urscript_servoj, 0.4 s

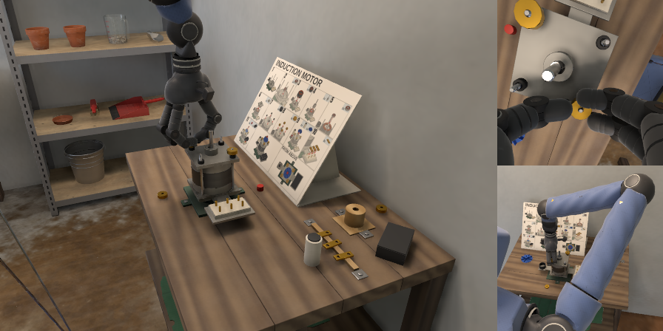R joints 126 20 -121 120 -59 21 -14, 624 -24 144, 0 0 -100, -94 -35 0, 10, tips 0 -20 158, 15 5 157, -15 19 161. Torso joints 625. Base. Camera 482 -881 542, 28 84 -47, 95 -31 0
servoj([2.2009, 0.3535, -2.1076, 2.1019, -1.0289, 0.3643, -0.2377])
rq_move(239)
set_thumb([0.000, -0.020, 0.158])
set_index([0.015, 0.005, 0.157])
set_middle([-0.015, 0.019, 0.161])
set_torso([0.625])
set_base([0.000, 0.000, 0.0000])

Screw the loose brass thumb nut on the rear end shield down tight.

servoj([2.1963, 0.3514, -2.1043, 2.0995, -1.0306, 0.3647, -0.0964])
rq_move(255)
set_thumb([0.000, -0.005, 0.151])
set_index([0.015, -0.002, 0.154])
set_middle([-0.015, 0.002, 0.153])
set_torso([0.626])
set_base([0.000, 0.000, 0.0002])
